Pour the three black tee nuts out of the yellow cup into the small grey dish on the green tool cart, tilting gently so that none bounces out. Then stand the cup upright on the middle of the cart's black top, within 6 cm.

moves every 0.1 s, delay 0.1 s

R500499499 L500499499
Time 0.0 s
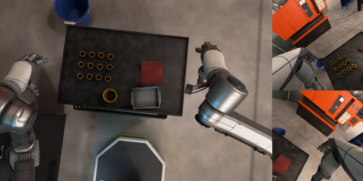C585 R557675286500600500510500600104t509490633i525612635m507613635r489613631e622643203 L418678276500600500490500400104t509510633i525388635m506387635r489387631e397698203

R497502497500500501500t501503501i500497501m500496500r500496500
R493506495501500502500t501505501i500495501m500495500r500495500
R486513491501501505500m500495500r500495500
R478521487501501508500t501504500i500497500m500496500r500496500
R470529484501501511500t500503501m500499500
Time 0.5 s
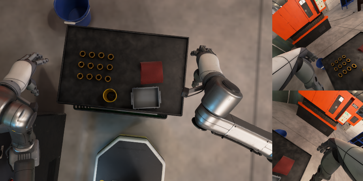C585 R552680283494600501511500599096t509495634i525607636m506608635r489608631e622646203 L418678276500600500490500400104t509510633i525388635m506387635r489387631e397698203

R464535481502501513500t500517502i500492501m500495500
R461540479502501514500t500501499i500499499m500499500
R461541479502501515500t499505500i500497500m500497500
R460542480502501516500t499513500i499492501m500494500e485548481
R460542481503501517500t499495499i500502500m500501500e482548478
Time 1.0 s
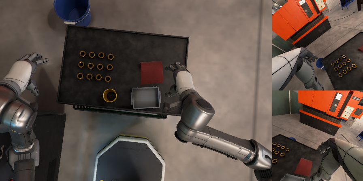C585 R531700274470595504513500599085t511503635i525603636m506604635r489606631e617668197 L418678276500600500490500400104t509510633i525388635m506387635r489387631e397698204

R461542482503501517500
R462544482503502517500
R462545484503502518500
R461545485503502518500
R463545487503502518500e465543461
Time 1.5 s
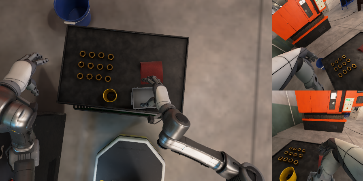C585 R508724265441580510515499599091t510497634i525605636m506605635r489606631e604695181 L418678276500600500490500400104t509510633i525388635m506387635r489387631e397698204

R466545489503502518500
R471541493503502516500
R477534496502501513500
R483526498502501510500
R490517500501501506500
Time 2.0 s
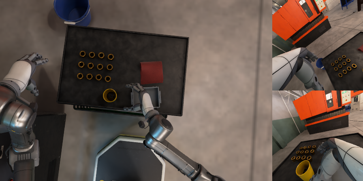C585 R491744261422561514517500599092t510497634i525605636m506605635r489606631e585714163 L418678276500600500490500400104t509510633i525388635m506387635r489387631e397698204

R496509500
R500503500500501501500
hold
R501499499
hold
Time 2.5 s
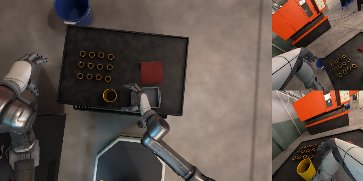C585 R489748262419557515518500598092t510497634i525605636m506605635r489606631e579717160 L418678276500600500490500400104t509510633i525388635m506387635r489387631e397698204

hold
hold
R502498499
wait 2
R499499500
R495502500
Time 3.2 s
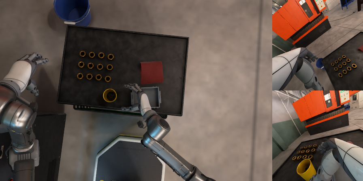C585 R489747262419557515518500598092t510497634i525605636m506605635r489606631e579717160 L418678276500600500490500400104t509510633i525388635m506387635r489387631e397698204

R491506501
R483513502
R475517503
R473518503
R475517503e469503504
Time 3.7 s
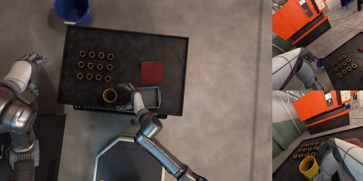C585 R480754263419557515518500598092t510497634i525605636m506605635r489606631e570719160 L418678276500600500490500400104t509510633i525388635m506387635r489387631e397698204

R480514502e474502504
R484511502e478501503
R490507501
R494503500
R498501499
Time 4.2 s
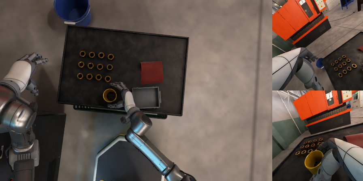C585 R471760265419557515518501598092t510497634i525605636m506605635r489606631e557720162 L417678276500600500490500400104t509510633i525388635m506387635r489387631e397698204

R500500499
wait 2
Rt501503500i500498500m500497500r500497500
Rt501505500i500496500m500495500r500495500
Rm500495500r500495500
Rt501504500i500497500m500495500r500495500
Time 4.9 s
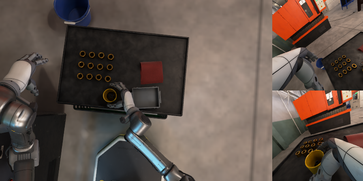C585 R470761265419557515518500598085t510501634i525602636m506602635r489602631e556720161 L417678276500600500490500400104t509510633i525388635m506387635r489387631e397698204

Rt501505500i500497500m500495500r500495500
Ri500497500m500495500r500495500
Rt501505500i500497500m500495500r500495500
Rt501504500i500496500m500495500r500495500
Rt501505500m500495500r500495500
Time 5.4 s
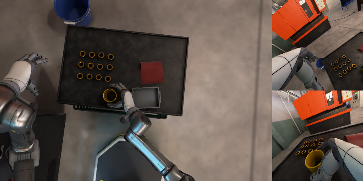C585 R470761265419557515518500598071t512508634i525597636m506593635r489594631e556720161 L417678276500600500490500400104t509510633i525388635m506387635r489387631e397698204

Rt501504500i500496500m500495500r500495500
Rt500500501i500496500m500495500r500495500
Rt500499500i500496500m500495500r500495500
Ri500496500m500495500r500495500
Rt500499500i500496500m500501500r500495500
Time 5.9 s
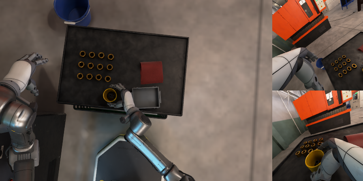C585 R470761265419557515518500598064t512509634i525591636m506587635r489587631e556720161 L417678276500600500490500400104t509510633i525388635m506387635r489387631e397698204

Rt500499500i500496500m500501500r500495500
Ri500495500r500495500
Ri500495500r500495500
Ri500495500r500501500
Ri500495500
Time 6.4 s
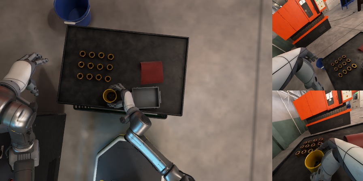C585 R470761265419557515518500598063t511507634i525585636m506588635r489581631e556720161 L417678276500600500490500400104t509510633i525388635m506387635r489387631e397698204

Rt500508500i500496499m500498499r500499500
Rt502527497i499486497m500492498r500496499
Rt504544490i498478494m500488497r500494499
Rt504548487i498473493m500488497r500493499
Rt505549486i498470492m500486497
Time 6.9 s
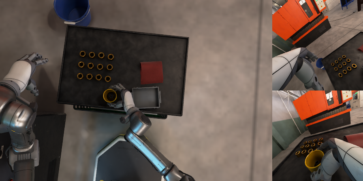C585 R470761265419557515518501598057t512511634i525584635m506584634r489581631e556720161 L417678276500600500490500400104t509510633i525388635m506387635r489387631e397698204

Rt504548486
Rt504548486
Rt504548486r500492499
R501496499t504548486
R501491499t504548486
R504484499t504548486r500492498
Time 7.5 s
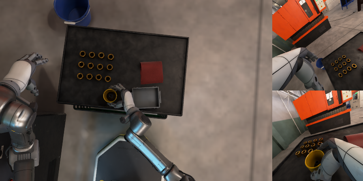C585 R470760265419557515518501598056t512511634i525583635m507584635r489580632e556720161 L417678276500600500490500400104t509510633i525388635m506387635r489387631e397698204

R510476499t504549486
R520472500501500499500t504548486i497474493m500485497
R532472500500499498500t504547486i497475493
R541477499500498496500t504548486e551486513
R547482499500498494500t504548486e555482514
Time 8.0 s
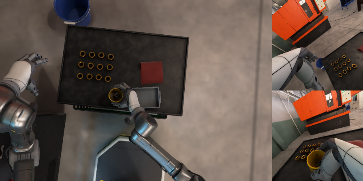C585 R478749265421559515519500598054t512512634i525580635m507584635r488580631e569718163 L417678276500600500490500400104t509510633i525388635m506387635r489387631e397698204

R550488500500497492500t504548486
R551493500500496490500t504548486
R550496500500496488500t504548486
R550498500499496486500t504548486
R549500500499495484500t504548486e542465517
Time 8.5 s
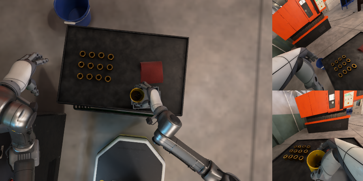C585 R505744265431571511513497599054t512512634i526581635m507584635r488580631e596707168 L418678276500600500490500400104t509510633i525388635m506387635r489387631e397698204

R547502500499494483500t504548486e538463518
R541503501499494482500t504548486e529467518
R532503500500495481500t504548486e520472518
R522503500500495482500t503548486e511478518
R512502500499495485500t503548486
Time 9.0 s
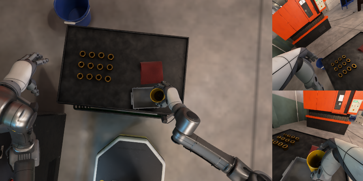C585 R529747265457590505503496600054t512512634i526581635m507584635r488580631e614690176 L418678276500600500490500400104t509510633i525388635m506387635r489387631e397698204

R506501499499497489500t503548486r501493499
R502500499500498493500t503548486
R500499500500499496500t503548486 L500499498
R500499499t503548486r501492498
Rt503548486
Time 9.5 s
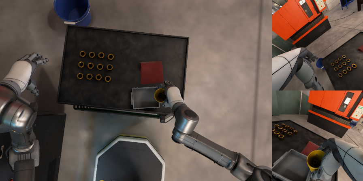C585 R534748265473596503497496600054t512512634i526581635m507584635r489580631e615686181 L418678276500600500490500400104t509510633i525388635m506387635r489387631e397698203

Rt503548486m499485496
Rt503548486
Rt503548486
Rt503548486
R499499499t503548486
Rt503548486
Rt503548486i497473492
R500499498t503548486
Rt503548486
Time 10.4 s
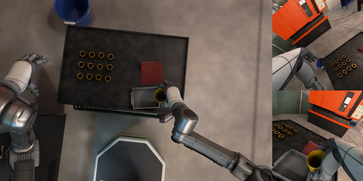C585 R533748265474596502497497600054t512512634i526581635m506584635r489580631e615686181 L418678276500600500490500400104t509510633i525388635m506387635r489387631e397698203

R500499499500499499500t503548486
R500499499500499497500t503548486
R499499500501500494500t503548486
R497499500501499490500t503548486
R497500500501497487500t503548486
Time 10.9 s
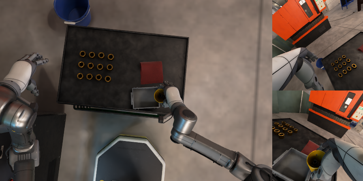C585 R533748265478598503496496600054t512512634i526581635m506584635r489580631e614686182 L418678276500600500490500400104t509510633i525388635m506387635r489387631e397698203

R495501501502496484500t503548486
R495502502503496482500t502548486e483498522
R495503501503495481500t502548486
R494502501503494481500t502548486
R494503501503495481500t502548486
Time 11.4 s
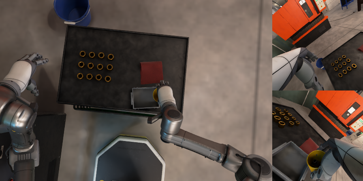C585 R532750266508599506487495599054t512512634i526581635m506584635r489580631e607685192 L418678276500600500490500400104t509510633i525388635m506387635r489387631e397698203

R494504501503495481500t502548486
R494505500503496481500t502548486
R494505499504497481500t502548486e475503516
R494506498504499483500t502548486e475504514
R495506498504500485500t502548486e475505510
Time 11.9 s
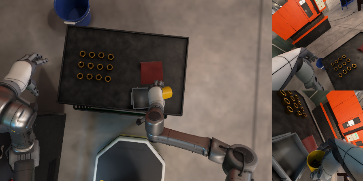C585 R531753267542590514477495597054t512512634i526581635m506584635r489580631e594687200 L418678276500600500490500400104t509510633i525388635m506387635r489387631e397698203

R495505498503500486500t502548486
R496504498503500488500t502548486
R497503498503500489500t502548486m500485496
R497502498503500490500t502548486
R497501498502499491500t502548486
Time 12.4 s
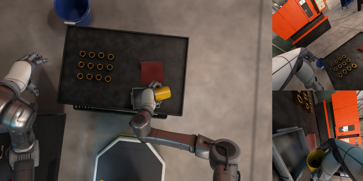C585 R529755267563576519476495597054t512512634i526580635m506584635r489580631e583690204 L417678276500600500490500400104t509510633i525388635m506387635r489387631e397698203

R497501498502500492500t502548486
R498500498502500492500t502548486
R497499497502500492500t502548486
R498499498503500491500t502548486
R497500498502500491500t502548486
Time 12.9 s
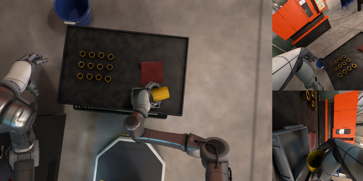C585 R528755267574564522475495597054t512512634i526580635m506584635r489580631e575692205 L417678276500600500490500400104t509510633i525388635m506387635r489387631e397698203

R497500498502500492500t502548486
R497500498502500492500t502548486e485501504
R498501498503500491500t502548486
R498500499503500491500t502548486r501493499
R498500498502500492500t502548486
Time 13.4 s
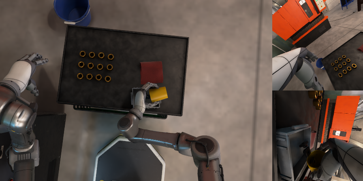C585 R526756266583549525474495597054t512512634i526580635m506584635r489580631e567693206 L417678276500600500490500400104t509510633i525388635m506387635r489387631e397698203

R498501498502500492500t502548486i496473492
R499501498501500494500t501548486
R499499499501500496500t501548486
R500499499t501548486
Rt501548486r501492498
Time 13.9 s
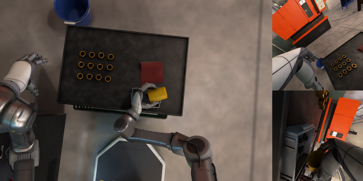C585 R525756266589537526474495596054t512512634i524581635m506584635r489580631e561695206 L417678276500600500490500400104t509510633i525388635m506387635r489387631e397698203

Rt501548486
Rt501548486
Rt501548486r501493499
Rt501548486
R501499499t501548486
R502499499t501548486
Rt501548486
Rt501548486
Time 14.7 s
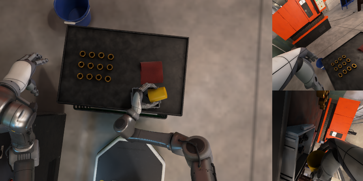C585 R526756266589537526474495596054t512512634i524581635m506584635r489580631e561695206 L417678276500600500490500400104t509510633i525388635m506387635r489387631e397698203

Rt501548486
Rt500548486
R500498499500500502500t500548486
R500496499499500505500t500548486
R500492500498501510500t500548486
R499488502498501517500t500548486e519492504
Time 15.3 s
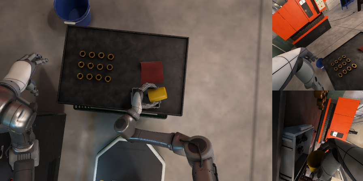C585 R525754266586545525475495597054t512512634i524581635m506584635r489580631e564694206 L417678276500600500490500400104t509510633i525388635m506387635r489387631e397698203

R495485505497502522500t500548486e522491504
R492484508496502525500t500548486e522492503
R489484511496502526500t500548486e521493501
R487485513497502527500t500548486e517494500
R484486515497502527500t500548486e514495500
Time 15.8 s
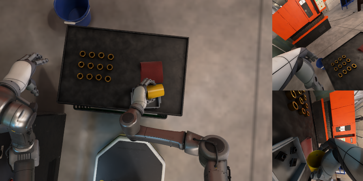C585 R520749270561577519481491598054t512512634i524581635m506584635r489580631e574691207 L418678276500600500490500400104t509510633i525388635m506387635r489387631e397698203

R482487517496502527500t500548486
R481488520496502527500t499548486
R480490521497502527500t499548486
R479491521497502528500t499548486m501485496
R478493522497502528500t499548486e500501499
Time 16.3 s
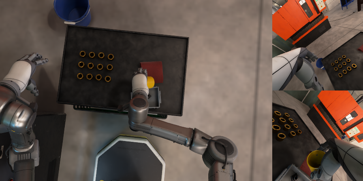C585 R507744281516598510490491599054t512512634i524581635m506584635r489580631e579689206 L417678276500600500490500400104t509510633i525388635m506387635r489387631e397698203

R478495522497502528500t499548486e497501500
R479498522496502527500t499548486
R480501522496502528500t499548486
R482504521497502528500t499548486
R485510518497502527500t499548486
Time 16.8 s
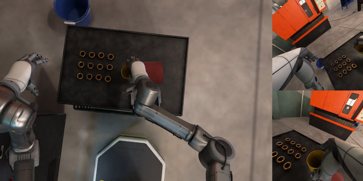C585 R493742294465594503497496600054t512512634i524581635m507584635r489580631e577691206 L417678276500600500490500400104t509510633i525388635m506387635r489387631e397698203

R487515515497502526500t499548486
R491521512498502522500t499548486i498474493
R494529507499502515500t499548486
R497531503500502508500t499548486
R499527500t499548486r501492498
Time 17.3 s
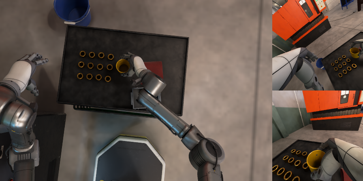C585 R485754301432573500501500600054t512512634i525581635m507584635r489580631e567696203 L417678276500600500490500400104t509510633i525388635m506387635r489387631e397698203

R500521499t499548486
R501514498t499548486
R501507498t499548486
Rt499548486r501493499
Rt499548486
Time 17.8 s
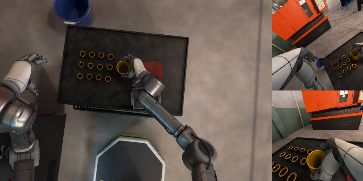C585 R485761301432573501501500600054t512512634i525580635m507584635r489580631e563697203 L417678276500600500490500400104t509510633i525388635m506387635r489387631e397698203

Rt499548486
Rt499548486
Rt499548486
Rt499548486
R500499498t499548486
Rt499548486m499485496
Rt499548486
Rt499548486
Rt499548486
Rt498537492i497480495m500489497r501494499
Rt499513499i499493499m500496499r500498500
Rt500499500i500501500m500501500r500501500
hold
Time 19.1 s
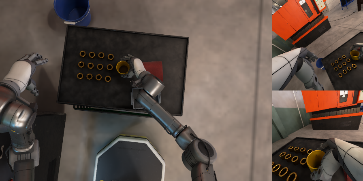C585 R485761301432574501501500600056t512510634i526581636m507584635r489580631e562697203 L417678276500600500490500400104t509510633i525388635m506387635r489387631e397698203

Ri500501500m500501500r500501500
Rt500501500i500501500m500501500r500501500
Rt500498500i500503500m500503500r500503500
Rt500497499i499508499m500507500r500510500
Rt499496500i499511500m500509501r500512500
Rt499496500i499511500m500511501r500512500
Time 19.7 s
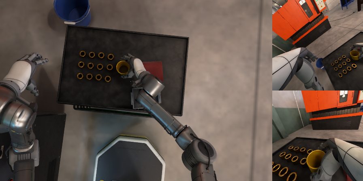C585 R485761301432573501501500600066t511507633i525588635m507590635r489588632e562697203 L417678276500600500490500400104t509510633i525388635m506387635r489387631e397698203

Rt499495500i500510500m500511500r500510500
Rt499495500i500508500m500510500r500509500
Rm500505500
Rm500501500
R501498499i500501500m500498500
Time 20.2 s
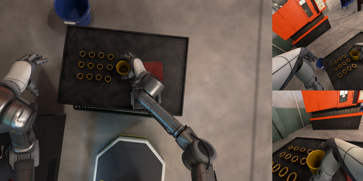C585 R485761301432573501501500600087t510500634i525602636m507604636r489602632e562697203 L417678276500600500490500400104t509510633i525388635m506387635r489387631e397698203

R504495498
R508490498
R514482498e521492505
R519474499e529489505
R523466499
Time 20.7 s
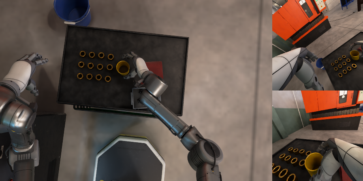C585 R489755301433574501501500600087t510499634i525602636m507602636r489603632e568696203 L417678276500600500490500400104t509510633i525388635m506387635r489387631e397698203

R523460498
R521457498
R519455499
R516457499
R512462499
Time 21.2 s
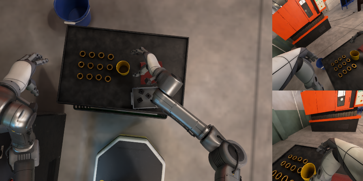C585 R500734301432574502502499600087t510499634i525602636m507602636r489603632e586689203 L418678276500600500490500400104t509510633i525388635m506387635r489387631e397698203

R508472499
R505482499e510486507
R503491499e505490506
hold
hold
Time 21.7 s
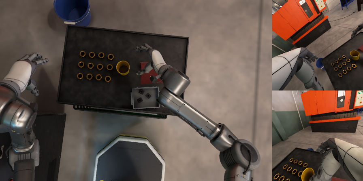C585 R504723301432574501501500600087t510499634i525602636m507602636r489603632e594683205 L418678276500600500490500400104t509510633i525388635m506387635r489387631e397698203

hold
hold
hold
hold
hold
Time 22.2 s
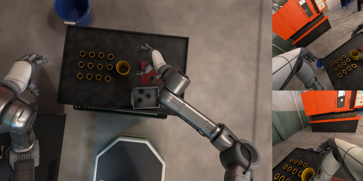C585 R504723301432573501501500600087t510499634i525602636m507602636r489603632e594682205 L418678276500600500490500400104t509510633i525388635m506387635r489387631e397698203

hold
hold
hold
hold
hold
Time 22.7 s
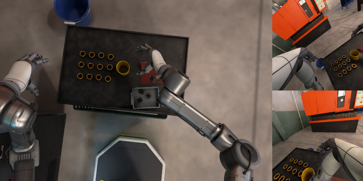C585 R504723301432573501501500600087t510499634i525602636m507602636r489603632e594682205 L418678276500600500490500400104t509510633i525388635m506387635r489387631e397698203

done
